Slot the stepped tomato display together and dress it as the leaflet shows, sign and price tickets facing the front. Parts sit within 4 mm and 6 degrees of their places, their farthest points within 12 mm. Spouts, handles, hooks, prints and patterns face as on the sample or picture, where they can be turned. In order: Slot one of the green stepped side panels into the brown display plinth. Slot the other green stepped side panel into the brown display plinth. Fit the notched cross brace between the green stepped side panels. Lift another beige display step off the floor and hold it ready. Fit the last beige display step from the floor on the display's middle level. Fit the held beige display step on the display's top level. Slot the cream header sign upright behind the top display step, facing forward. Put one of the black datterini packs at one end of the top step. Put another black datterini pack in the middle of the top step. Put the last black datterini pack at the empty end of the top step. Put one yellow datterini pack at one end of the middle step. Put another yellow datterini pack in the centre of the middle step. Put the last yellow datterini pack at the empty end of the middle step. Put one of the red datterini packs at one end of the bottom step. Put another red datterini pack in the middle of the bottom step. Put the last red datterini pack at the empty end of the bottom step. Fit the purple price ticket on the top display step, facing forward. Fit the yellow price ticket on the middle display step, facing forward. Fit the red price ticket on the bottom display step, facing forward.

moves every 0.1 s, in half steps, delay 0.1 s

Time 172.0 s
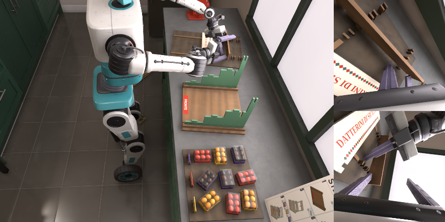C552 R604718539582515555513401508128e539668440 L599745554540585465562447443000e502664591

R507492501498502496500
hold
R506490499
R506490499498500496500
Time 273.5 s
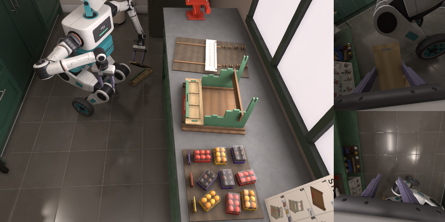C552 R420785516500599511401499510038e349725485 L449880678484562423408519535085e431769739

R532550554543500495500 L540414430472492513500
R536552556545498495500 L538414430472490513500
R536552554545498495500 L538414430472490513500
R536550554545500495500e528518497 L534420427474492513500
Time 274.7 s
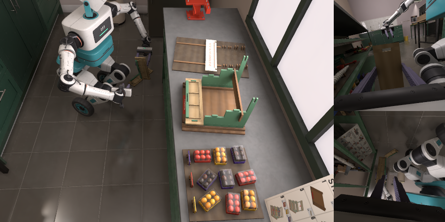C552 R443818552506542590400499507031e377753486 L463834622488518402401507513085e436776733

R533544548545500495500 L501454400489496505500
R530540543541502496500e561590555 L500454401489496507500
R528536537534502498500 L500454401489496507500
R521528526525500497500 L500454401489496505500
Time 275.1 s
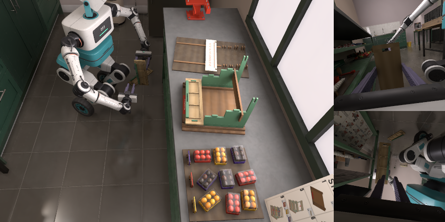C552 R450827561507510599400499507031e390773498 L463824599491509401401503510085e439785724

R512518515516500498500 L500458405489496505500
R507508507 L498462421492498503500
R502504502502502500500 L498472439494498503500
L500482464
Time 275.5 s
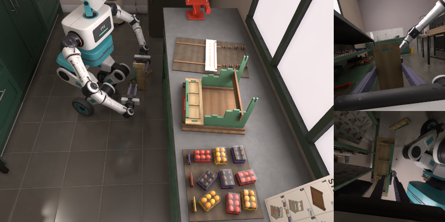C552 R453830565507499600400500507031e394779504 L463815580492501400400501508085e443793714

R500500498 L500492484
L501496494498500500500
hold
hold
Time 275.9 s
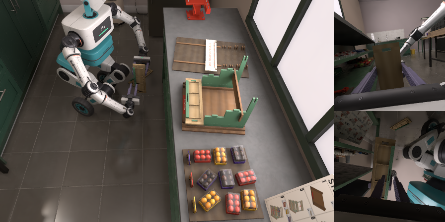C552 R453830565507499600400500507031e393779504 L463813576493500400400500507085e444794712

hold
hold
R501500506
R501500512
R502500522500498500500
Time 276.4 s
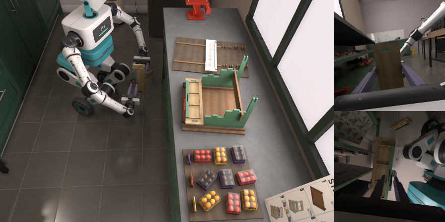C552 R453830566507499600400500507031e393779504 L463813576493500400400500507085e444794712

R503500530498498498500
R502500534
R503500530
R501502528
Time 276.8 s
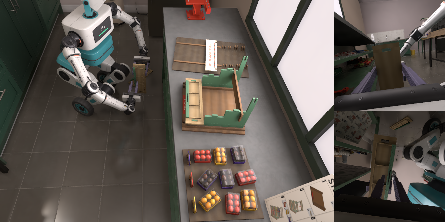C552 R454830573506500600400501506031e394779504 L463813576493500400400500507085e444794712

R501500526
R502500520
R501500512
hold
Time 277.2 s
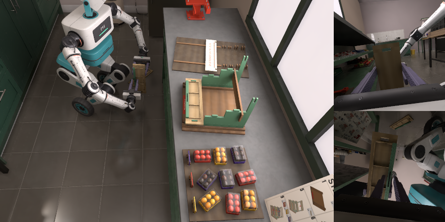C552 R454830577506500600400501506031e394780505 L463813576493500400400500507085e444794712

hold
R500500500500500500469
hold
hold
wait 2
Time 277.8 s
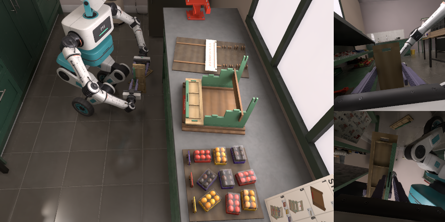C552 R454830577506500600400501506014e394780505 L463813576493500400400500507085e444794712

hold
hold
hold
L500500500500500500519
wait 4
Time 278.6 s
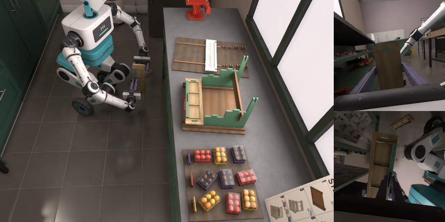C552 R454830577506500600400501506014e394780505 L463813576493500400400500507104e444794712

hold
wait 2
L501500508
L502500520
L502502536502500500500
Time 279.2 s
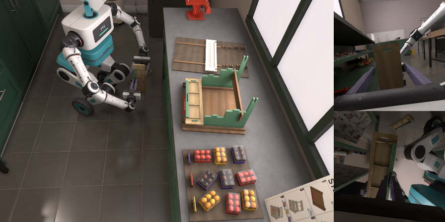C552 R454830577506500600400501506014e394780505 L463813577493500400400500507104e443793714

L504508553504500498460
L505520569511502495460
L507534581517506494460
L509546589525508491500
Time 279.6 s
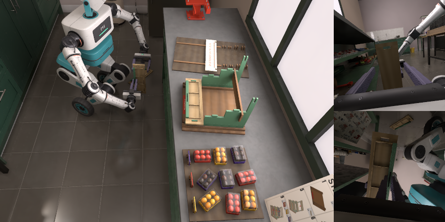C552 R454830577506500600400501506014e394780505 L464817591492506401400502508104e442784724

L508560593532510487500
R500498500 L508564595534510486460
R498496496 L512564598536510488467
R498492486494502501500 L512564598536510488500
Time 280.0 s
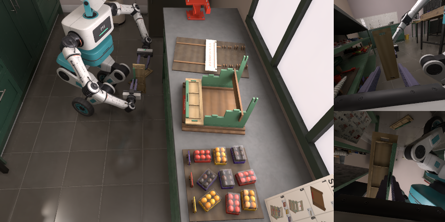C552 R454830577506500600400501506014e394780504 L466830612487530406402509516064e444768732

R495486471487504505500 L512566598536510486500
R491478455481504506500e473444453 L511566600536510486500
R486472440477506508500e466428446 L509564600536510488500
R485468430473506509500 L504568595536510488500
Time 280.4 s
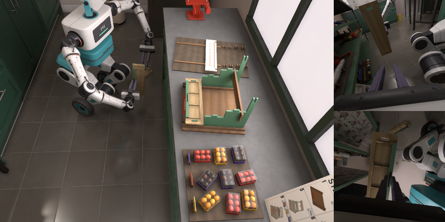C552 R452827569509512599400498510014e387768494 L469844634485556419404513526032e443758736

R484466426471506509500 L500572591536510486500
R484466426471508509500 L489580585534510487500
R484466424471508509500 L481584580534508487500
R484464424471506509500 L476586578536508488500
